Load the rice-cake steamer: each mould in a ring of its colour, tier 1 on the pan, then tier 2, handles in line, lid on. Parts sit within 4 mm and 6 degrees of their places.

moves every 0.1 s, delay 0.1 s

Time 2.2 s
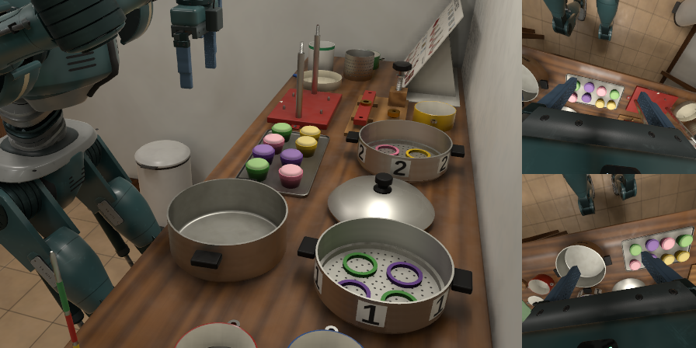C530 R470571475500600500527500596110e446528408 L471565538499600500527500596110e449504611

B527540494
B527539494
B526537494
B525536494
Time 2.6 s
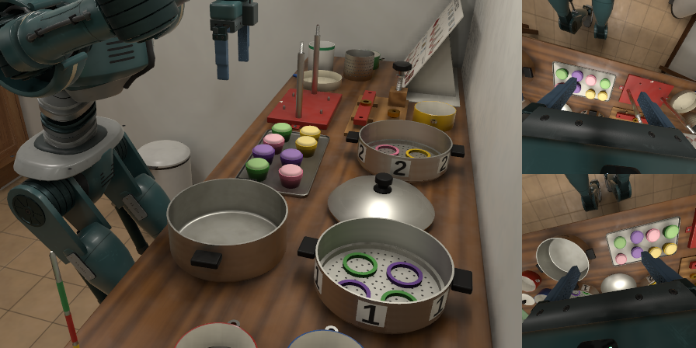C530 R485571487500600500529500596110e460528419 L488565550499600500529500596110e467504623

B524535494
B523533495
B521530495
B520528495
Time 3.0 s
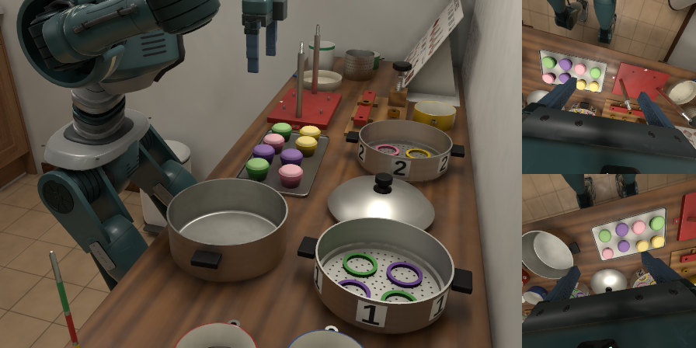C530 R497571495500600500531500595110e469528427 L500565558499600500530500595110e478504630

B518526496
B516523497
B514520497
B512517497
